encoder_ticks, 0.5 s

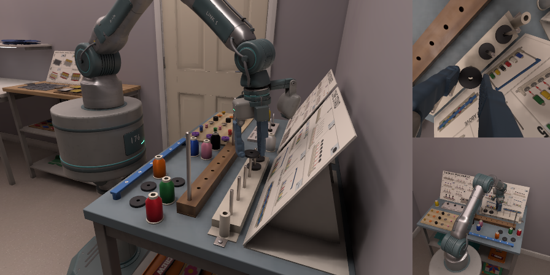R joints 18 46 83 7 45 43, 666 -181 106, 11 5 -99, 90 42 12, 42. Torso joints 236. Base. Camera 716 -834 395, -27 89 -37, 95 30 1
2249,2575,2996,2126,2561,2537,42,236,0,0,2048

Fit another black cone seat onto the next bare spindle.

2249,2604,3000,2130,2529,2532,30,236,0,0,2048
